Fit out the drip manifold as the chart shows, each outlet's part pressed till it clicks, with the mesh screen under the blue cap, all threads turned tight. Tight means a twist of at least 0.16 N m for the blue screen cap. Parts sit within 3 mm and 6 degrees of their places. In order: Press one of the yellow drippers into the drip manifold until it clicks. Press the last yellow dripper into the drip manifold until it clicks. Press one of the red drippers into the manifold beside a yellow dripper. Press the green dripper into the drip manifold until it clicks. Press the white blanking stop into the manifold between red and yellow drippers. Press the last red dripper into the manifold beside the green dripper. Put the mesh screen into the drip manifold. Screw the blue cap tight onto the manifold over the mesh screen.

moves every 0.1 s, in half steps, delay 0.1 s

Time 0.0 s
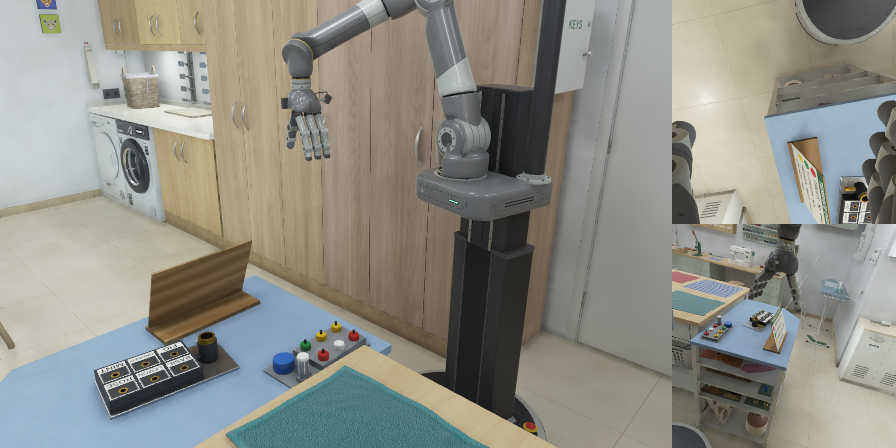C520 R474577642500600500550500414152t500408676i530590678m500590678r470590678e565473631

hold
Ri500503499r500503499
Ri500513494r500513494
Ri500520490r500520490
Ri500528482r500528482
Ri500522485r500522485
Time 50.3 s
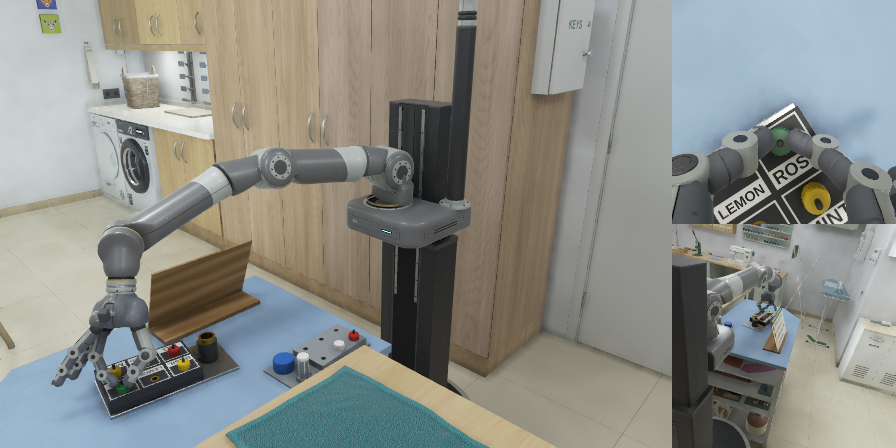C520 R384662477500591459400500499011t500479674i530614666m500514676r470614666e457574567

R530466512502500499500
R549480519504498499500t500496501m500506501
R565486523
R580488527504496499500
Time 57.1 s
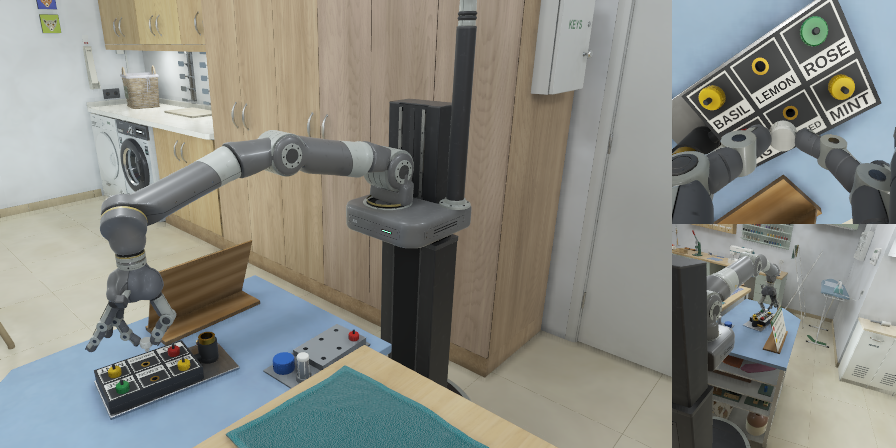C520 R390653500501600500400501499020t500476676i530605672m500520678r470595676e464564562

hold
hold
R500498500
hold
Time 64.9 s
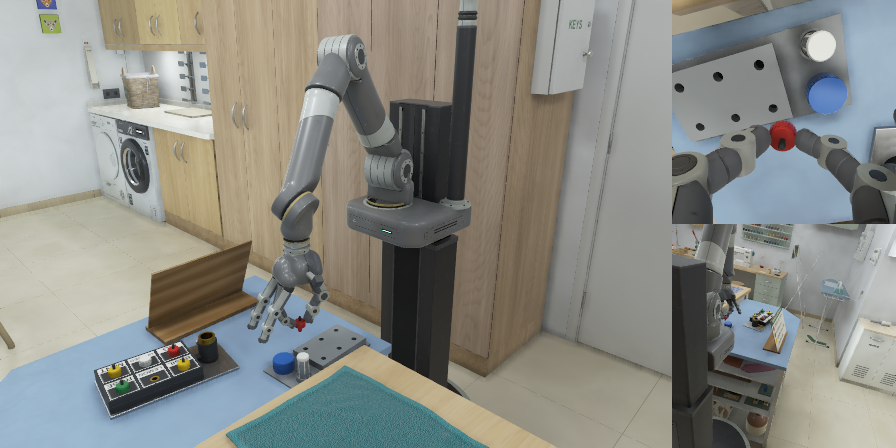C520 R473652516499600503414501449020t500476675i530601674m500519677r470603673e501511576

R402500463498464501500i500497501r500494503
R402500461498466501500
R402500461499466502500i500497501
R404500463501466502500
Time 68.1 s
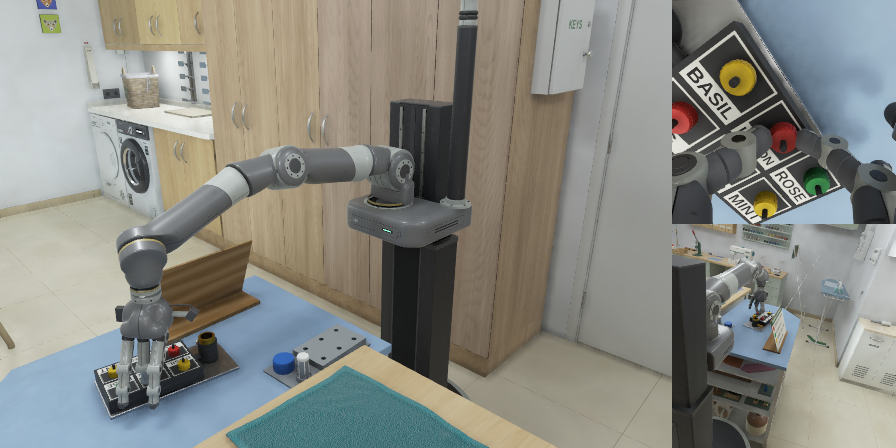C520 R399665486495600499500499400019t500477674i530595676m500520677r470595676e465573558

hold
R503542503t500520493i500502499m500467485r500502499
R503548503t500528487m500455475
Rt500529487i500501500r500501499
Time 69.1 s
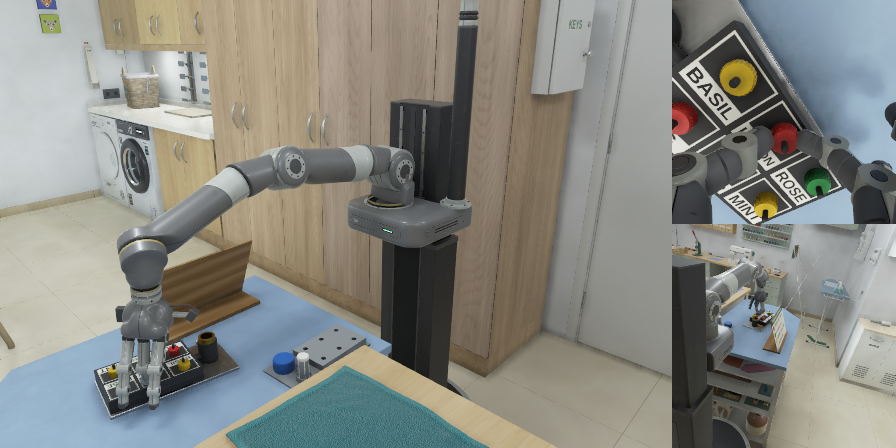C520 R399665486495600499500499400018t500479673i530595676m500520676r470595676e465573558

hold
hold
R502526499t500515495m500475490
R502498499t500495503i500529481m500499501r500529481
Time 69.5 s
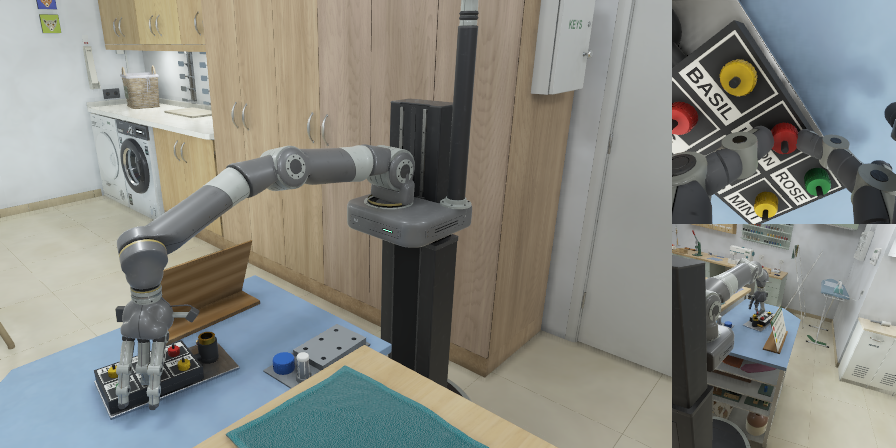C520 R399665486495600499500499400018t500479673i530595676m500520676r470595676e465573558

R502482499t500501501i500525485m500491498r500525485
R502474499t500508498i500512492m500483494r500513493
R500476500500500500500t500513495i500494504m500481492r500493504
Rt500514495i500492506m500481493r500492506
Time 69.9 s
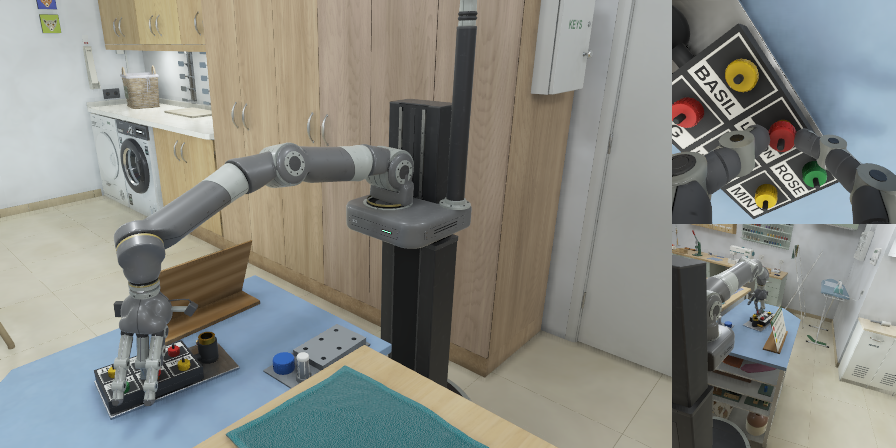C520 R399661486496600500500500400020t500475675i530616664m500518677r470617664e465571558

R500502500i500492505r500492505
R500506500t500514495i500492505r500492505
R500512500i500492505r500492505
R500518500i500492504r500492505
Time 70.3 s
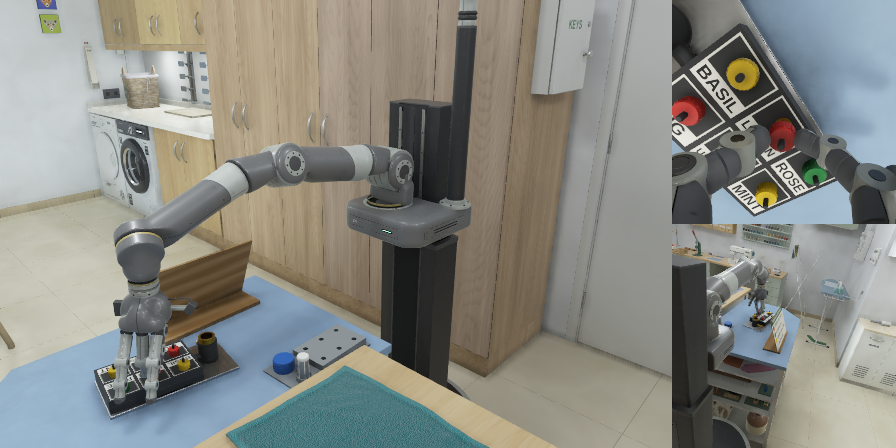C520 R399661486496600500500500400019t500476675i530606671m500519677r470605671e466571558

R502524501r500492504
R502528501
R503530503i500495502
R503536503t500512496r500497501
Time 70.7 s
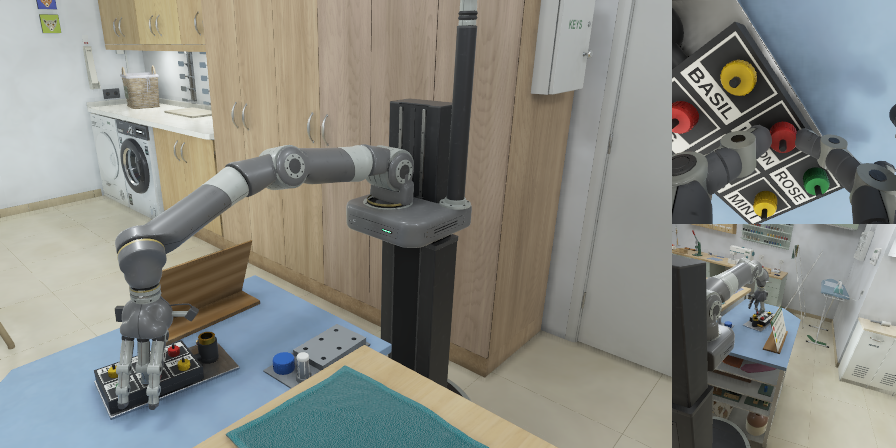C520 R399665486496600500500500400019t500477674i530598674m500519677r470597675e465572558

R503536503m500479492
hold
hold
R503540503t500517494i500501500m500470487r500501500
R503544503t500519493m500467485
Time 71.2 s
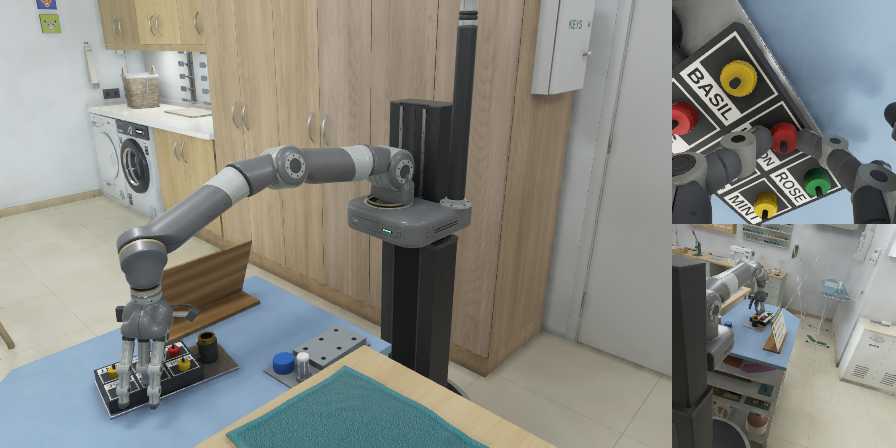C520 R399665486496600499500499400019t500478674i530595676m500520677r470594676e465572558

Rt500520493i500499500m500466484
Rr500499500
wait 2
R502548501
R504554501
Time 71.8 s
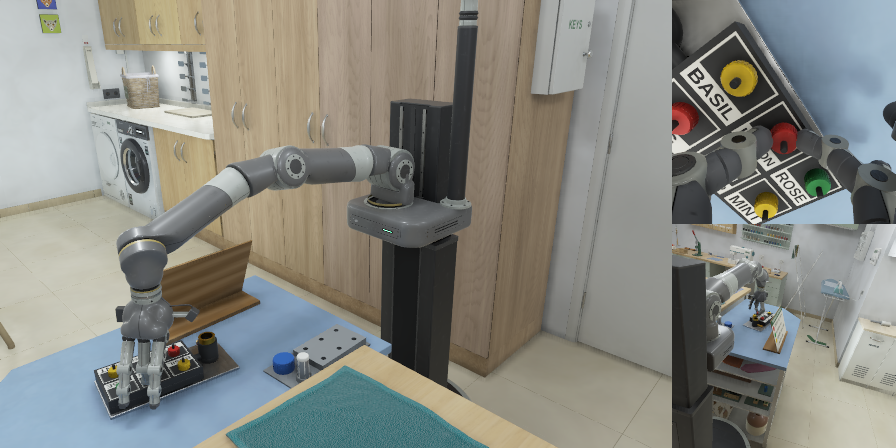C520 R399665486496600499500499400018t500478673i530594676m500520676r470594676e465573558

hold
hold
R502514499t500510497m500482494
R499480498t500499500m500499500
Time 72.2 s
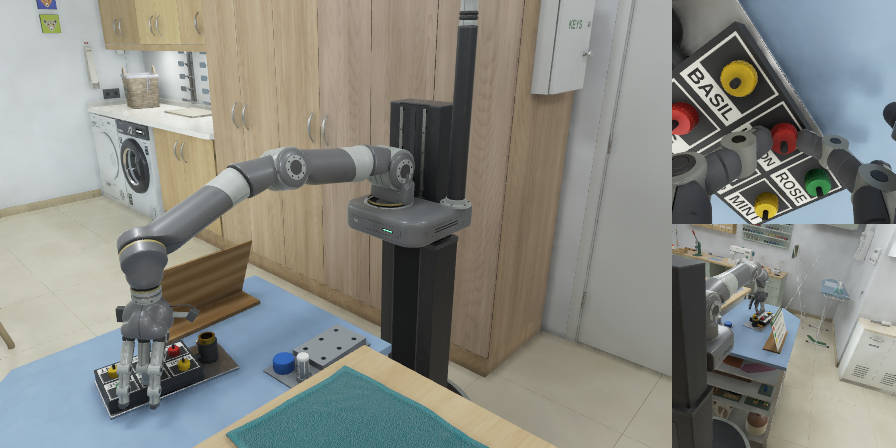C520 R399665486496600500500500400018t500478673i530594676m500520676r470594676e465573557

R499474498t500499500m500501500
R500478500t500498499m500502499
Rt500498499m500502499
Rt500498500i500502499m500502500r500502499
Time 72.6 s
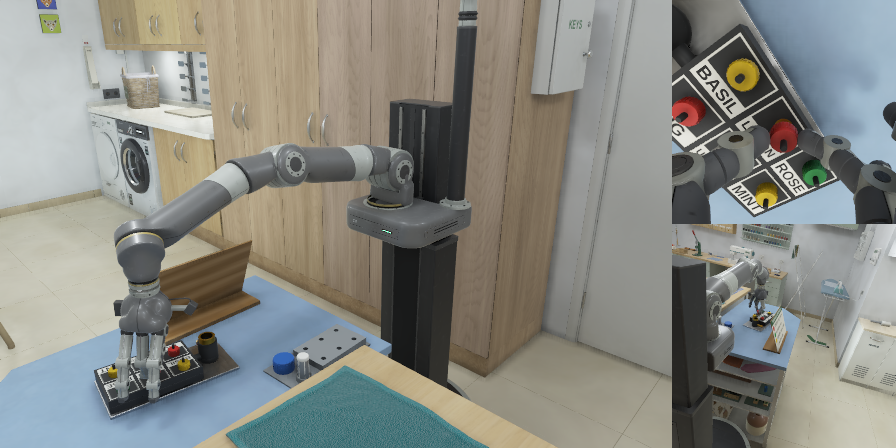C520 R399661486496600500500500400024t500475674i530594676m500522677r470594676e466571558

Rm500502500
Ri500510495m500503501r500510495
Rt500498501i500519490m500504501r500516491
R500498500t500497502i500528482m500501501r500527482
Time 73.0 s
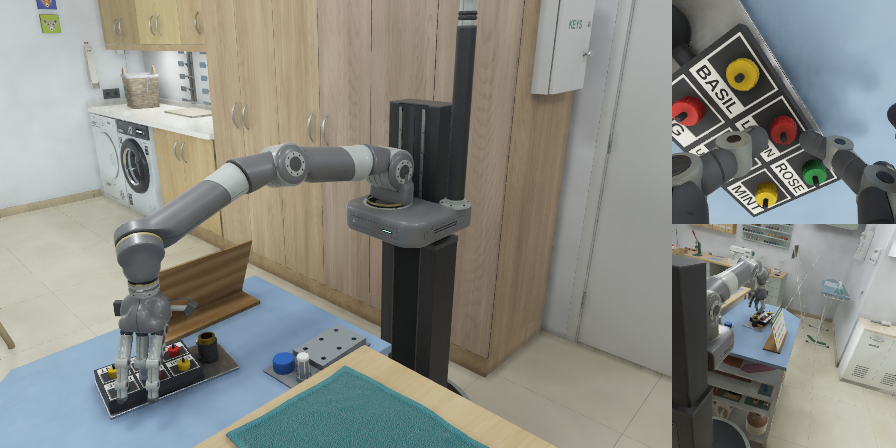C520 R399661486496600500500500400028t500474674i530600673m500525677r470600674e466571558

R500492500t500501501i500518488m500493499r500519488
R498490501t500502502i500512490m500496501r500514489
Rt500503501i500505496m500497501
Rt500503501m500497501
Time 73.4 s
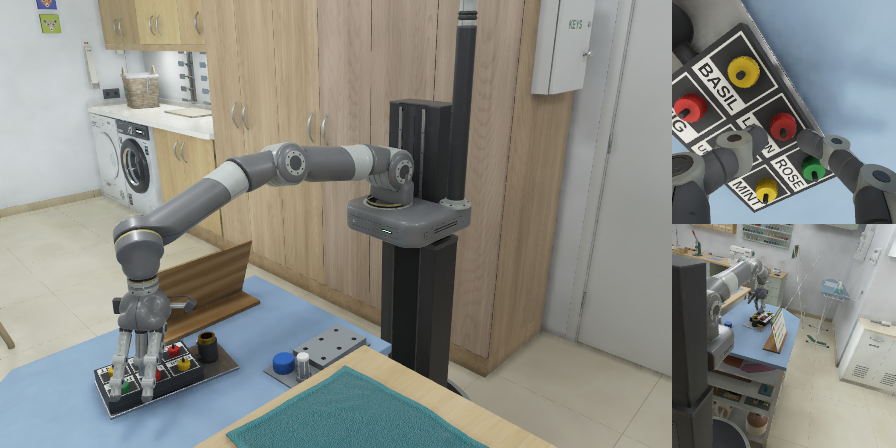C520 R398660486496600500500500400025t500473676i530622659m500522678r470622659e466570558

Rt500505500m500495500r500502499
Rt500505500m500495500
Rt500505500m500495500
Rt500505500m500495500
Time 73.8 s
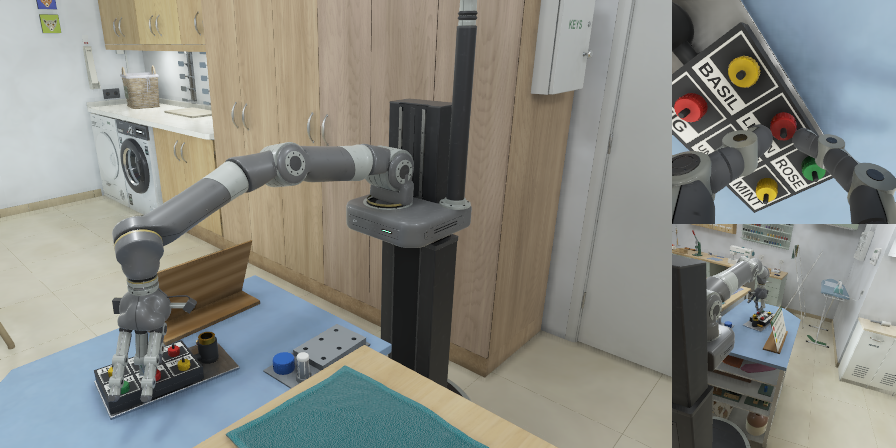C520 R398660486496600500500500400016t500478676i530625657m500518678r470626656e466570558

Rt500505500m500495500
Rt500505500m500495500
Rt500505500m500495500
Rt500505500m500495500
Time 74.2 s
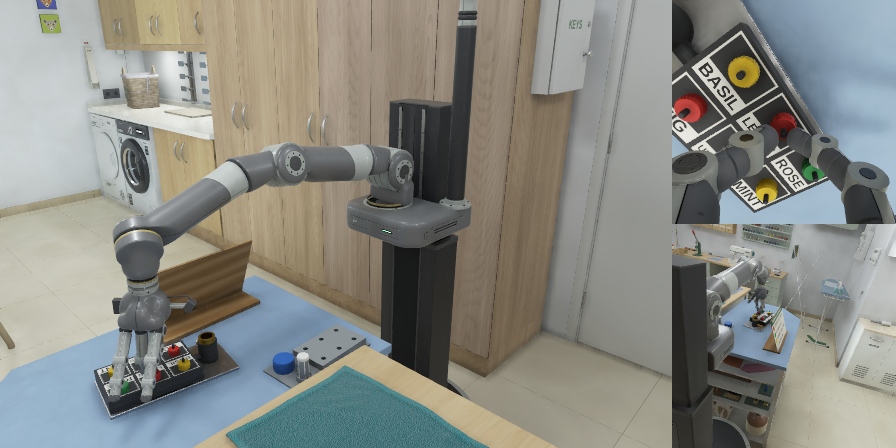C520 R398660486496600500500500400005t500483676i530625657m500512678r470625657e466570558

Rt500505500m500495500
R500502500t500505500m500499500
R500508500t500504498i500499501m500492496r500499501
R501514502i500497503m500491496r500497503
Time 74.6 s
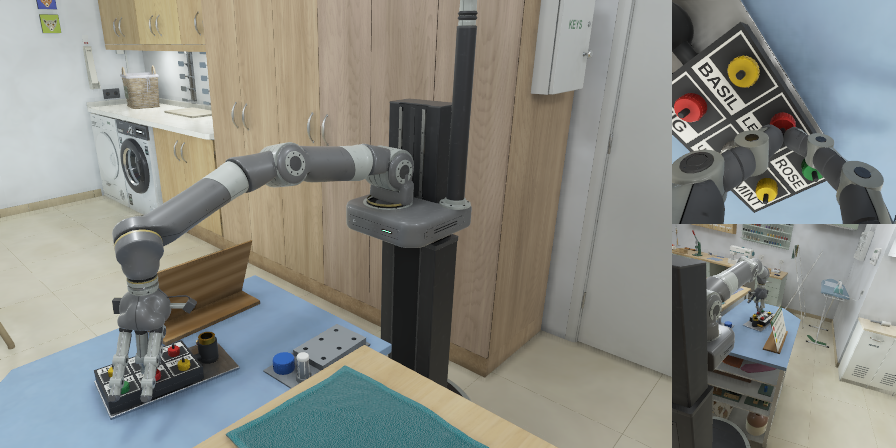C520 R398660486496600500500500400000t500487676i530625657m500510679r470625657e466570558

R502518501i500496504m500491496r500496503e490510503
R502526501i500496504m500492497r500496503
R501536504i500496503r500497502
R503546503r500494504
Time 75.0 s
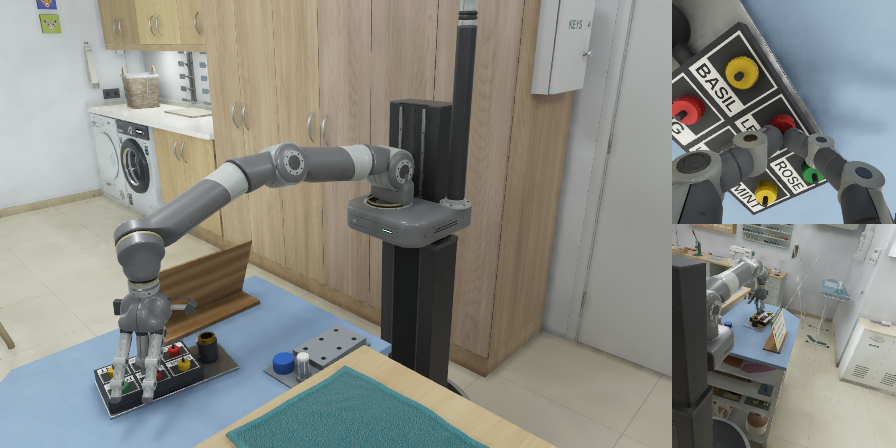C520 R399661486496600499500499400000t500486675i530620661m500509677r470620661e465571559

R503552503
R504554505t500506498i500496503r500495504
Rt500507498i500494504m500491498r500496503
Rt500508498i500493505m500490498r500496503
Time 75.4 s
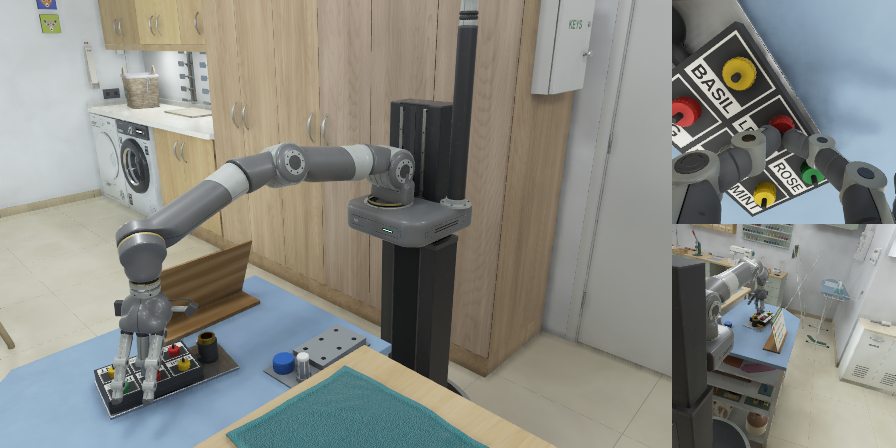C520 R399662486495600498500498400000t500485675i530617663m500509676r470614665e465571559

Ri500494504m500489497r500495503
Rt500509497i500494504m500487496r500495503
R502538506t500505499i500499501m500493499r500499501
R501514504t500499500i500503498m500499500r500503498
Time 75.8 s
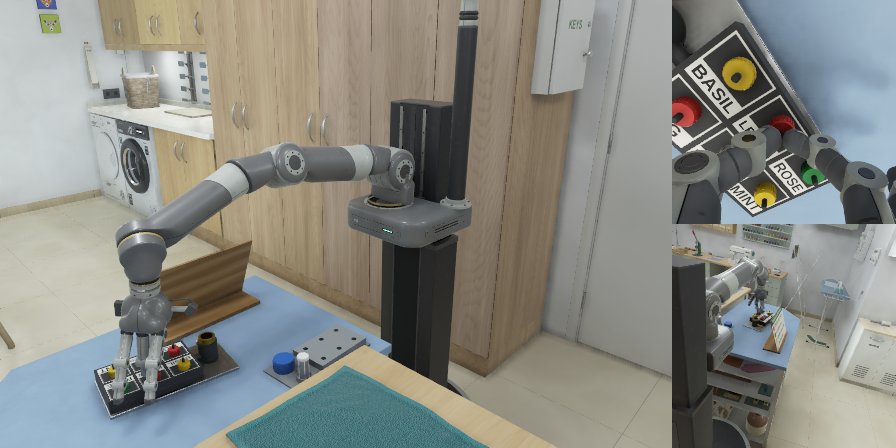C520 R399662486495600498500498400000t500486675i530609668m500509676r470609668e465571559

R501492502t500498500m500501500
R501474502t500496500m500503500
R515458502t500495500m500503500
R541448505t500491500i500504497m500510501r500504497
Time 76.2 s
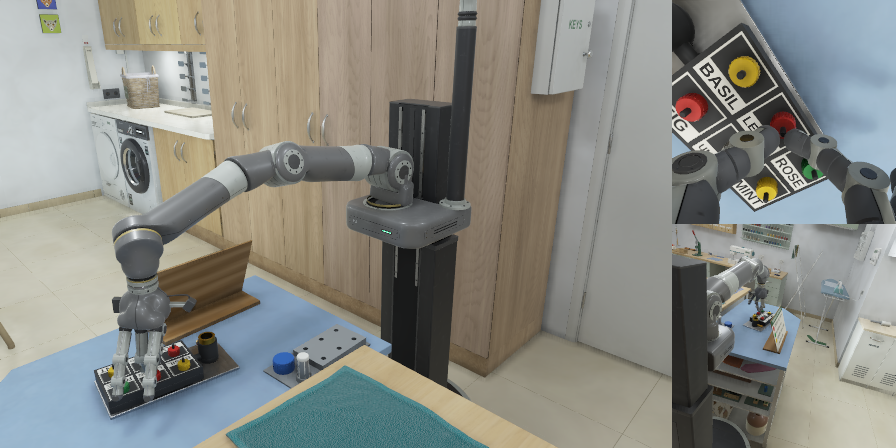C520 R399658486497600500500500400004t500483675i530613666m500511676r470612666e465570559

R569456508500502500500t500486501i500508494m500517502r500508494
R586472509500506500500t500487500i500509493m500516501r500509493
R594486511501514498500i500507494m500511501r500508494
R599494512501522498500t500495500i500505496r500505496
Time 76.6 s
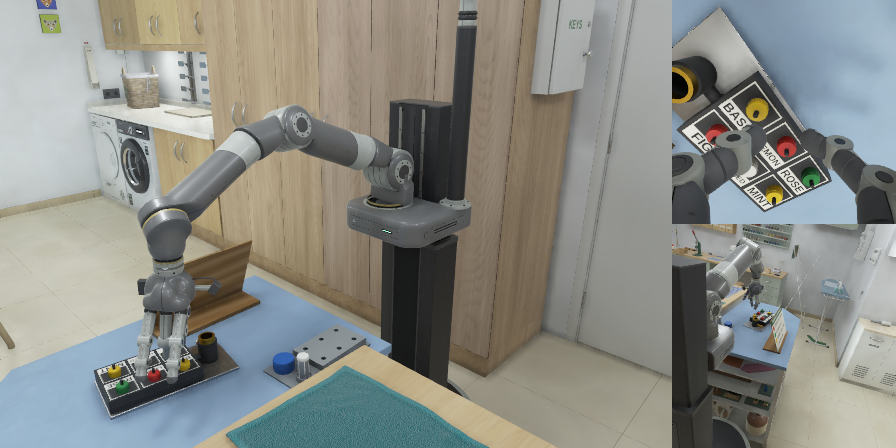C520 R414650488496600500497500400033t500471676i530621660m500527678r470620661e470549564

R599498512501526498500m500503500r500503497
R601498511499530498500r500502499
R599500512499534496500m500501500
R599500512501536496500
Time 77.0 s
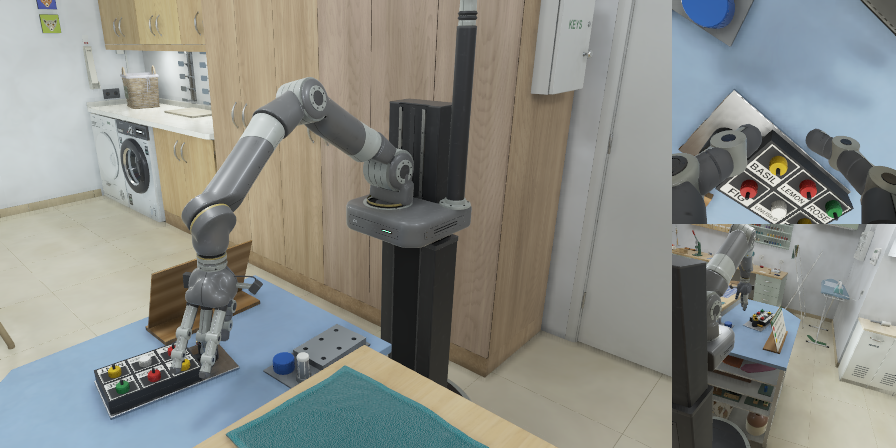C520 R436649491497600500476499403039t500468676i530625657m500530678r470625657e479534566

R597500512501536498500
R601500511499534498500
R598500510499534498500
R590502510499534498500
